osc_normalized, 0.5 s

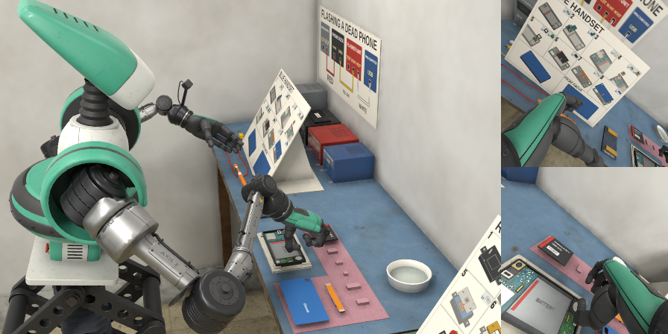R 516 -54 33, 7 1 -100, 100 4 7, 17, tips 17 24 107, 17 70 108, 6 43 74, -10 40 66, -21 39 59. L 392 400 142, 38 -82 -42, -80 -52 30, 96, tips 15 12 123, 21 -106 124, 4 -106 125, -13 -107 122, -28 -104 102. Base. Camera 172 -1289 842, 16 90 -42, 98 -19 -4

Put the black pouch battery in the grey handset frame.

[0.098, 0.148, 0.027, -0.019, 0.010, 0.545, 0.44, -0.003, -0.025, 0.000, -0.005, 0.031, -0.002, 0.000, 0.000, 0.000, 0.000, 0.000, 0.000, 0.000, 0.000, 0.000, 0.000, 0.000, 0.000, 0.000, 0.000, 0.000, -1.00, 0.000, 0.000, 0.000, 0.000, 0.000, 0.000, 0.000, 0.000, 0.000, 0.000, 0.000, 0.000, 0.000, 0.000, 0.000, 0.000, 0.000, 0.000]
